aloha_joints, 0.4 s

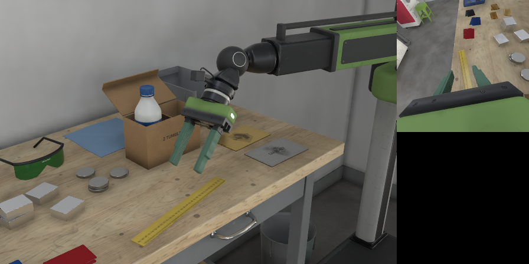R joints 18 133 26 -52 142, 849 -164 108, 69 14 -71, 19 -98 0, 54. Torso joints 689. Camera 1470 510 593, -64 -65 -41, -72 70 0
[0.311, 0.133, 0.453, -0.903, 2.478, 0.49, 0.689]

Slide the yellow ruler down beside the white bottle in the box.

[0.310, 0.133, 0.450, -0.905, 2.479, 0.49, 0.641]
